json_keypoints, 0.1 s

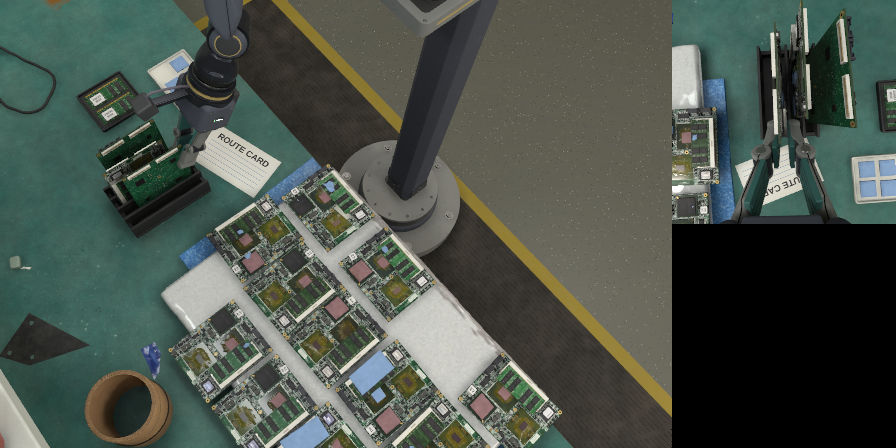R 526 -41 86, 46 -3 -89, -4 -100 1, 7. Camera 663 422 925, -27 -26 -93, -77 64 4
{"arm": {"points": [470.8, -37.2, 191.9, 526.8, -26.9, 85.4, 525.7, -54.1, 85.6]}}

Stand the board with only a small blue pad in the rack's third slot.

{"arm": {"points": [471.3, -37.1, 192.4, 526.9, -19.4, 85.4, 525.1, -61.6, 85.8]}}
